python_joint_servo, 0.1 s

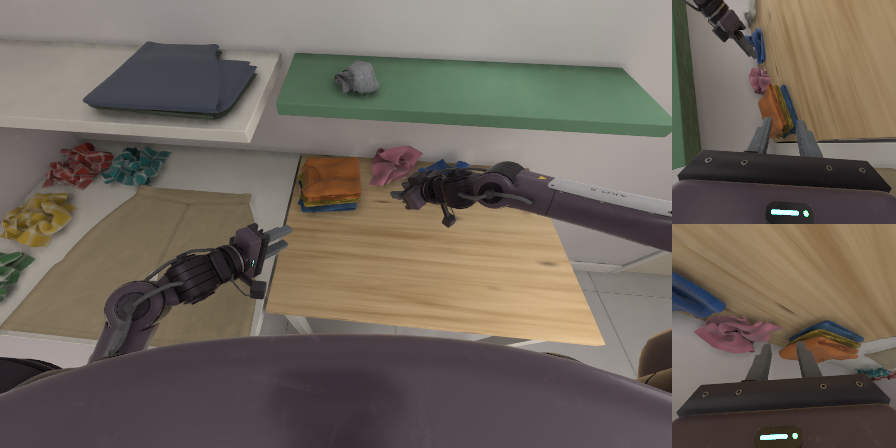R joints 77 61 -103 104 -22 -15 78, 580 -187 114, 59 36 -72, -62 77 -12, 36. L joints -33 24 8 137 -47 -25 122, 398 120 163, 65 -57 -50, -38 33 -86, 35. Torso joints 770. Base. Head 0 58. Camera 122 -1 667, 53 0 -85, 0 -100 0
right.servo_j([1.342, 1.073, -1.801, 1.817, -0.391, -0.264, 1.362])
right.gripper.move(0.036)
left.servo_j([-0.572, 0.421, 0.147, 2.395, -0.812, -0.436, 2.122])
left.gripper.move(0.035)
torso.move(0.770)
base.move(0.000, 0.000, 0.000)
head.move(-0.001, 1.013)

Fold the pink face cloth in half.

right.servo_j([1.326, 0.977, -1.783, 1.707, -0.405, -0.252, 1.391])
right.gripper.move(0.042)
left.servo_j([-0.570, 0.421, 0.146, 2.392, -0.813, -0.436, 2.122])
